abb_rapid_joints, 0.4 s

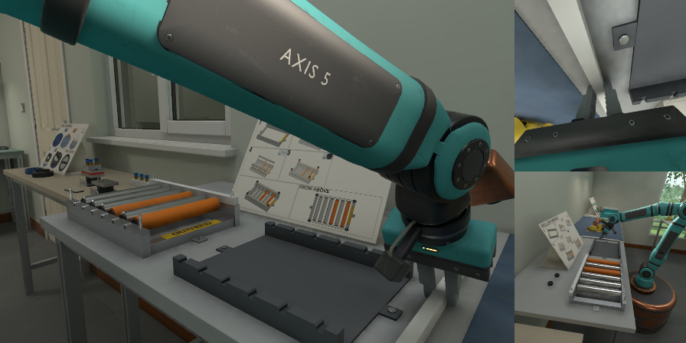R joints 36 -17 128 12 42 -24, 487 -269 15, 45 -16 -88, 33 95 0, 16. Camera 14 -207 248, 91 39 -16, 39 -92 -1
MoveAbsJ [35.7,-16.7,128.1,12.0,41.5,-23.7], vmax, fine, tool0;
g_MoveTo 15.9;

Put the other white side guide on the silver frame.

MoveAbsJ [35.6,-17.2,127.0,11.5,43.1,-23.0], vmax, fine, tool0;
g_MoveTo 0.4;
